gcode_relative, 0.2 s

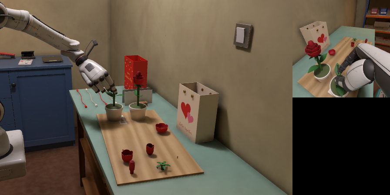R 617 128 166, 59 4 -81, 7 -100 -1, 2, tips 21 48 177, 23 80 178, 9 64 89, -15 61 79, -31 60 72. Camera 193 -1156 611, 40 85 -33, 91 -42 4

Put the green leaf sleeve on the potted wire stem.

G91 G1 X0.0 Y0.0 Z0.0 A0.0 B0.0 C0.0 S13.0
M100 (thumb) -0.1 -5.1 0.0
M100 (index) -1.4 8.1 -0.1
M100 (middle) 0.1 -1.0 6.1
M100 (ring) -0.5 -1.7 4.8
M100 (little) 0.3 -2.5 2.8
